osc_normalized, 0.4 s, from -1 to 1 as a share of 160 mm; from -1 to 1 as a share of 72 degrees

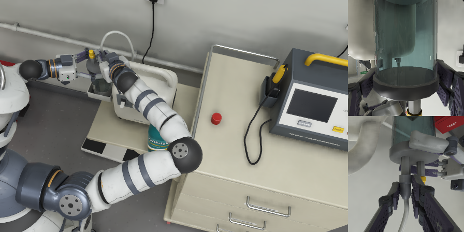R 485 -123 306, 67 61 -43, -67 74 1, 19. L 493 -105 242, 51 -84 -17, 85 52 1, 87. Camera -163 -435 1132, 50 3 -86, 21 -97 9

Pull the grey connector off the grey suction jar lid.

[0.019, 0.000, 0.101, 0.003, -0.005, -0.014, 1.00, 0.001, 0.000, -0.002, -0.003, -0.001, 0.002, -0.74]
